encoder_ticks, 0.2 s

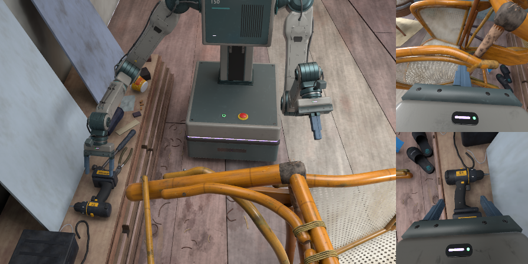R joints 11 36 84 36 -65 0, 619 -520 134, 51 -3 -86, -5 -100 0, 88. L joints 37 1 113 -9 -95 6, 699 278 476, 80 17 -57, 20 -98 0, 0. Torso joints 292. Camera 1729 26 1475, -71 -9 -70, -10 99 -3
2174,2459,3007,2456,1304,2045,88,2467,2056,3334,1946,964,2118,0,292

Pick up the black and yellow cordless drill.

2175,2458,3004,2456,1305,2043,88,2477,2057,3333,1946,955,2116,0,285
